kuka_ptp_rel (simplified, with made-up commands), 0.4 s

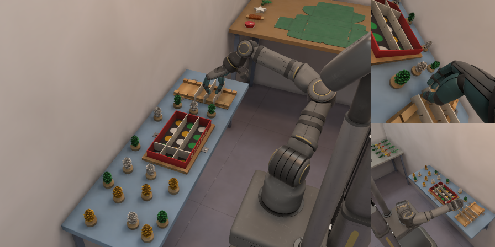R joints -73 -61 -87 88 -33 63 -46, 418 -287 79, 6 2 -100, 92 39 6, 15, tips 12 26 104, 18 53 105, 4 53 106. Torso joints 421. Base. Camera 13 876 966, 31 -69 -65, -91 -41 0

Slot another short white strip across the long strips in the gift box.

PTP_REL {A1 1.21, A2 3.98, A3 -4.76, A4 -1.84, A5 -1.48, A6 -6.92, A7 10.61}
GRIP(15.0)
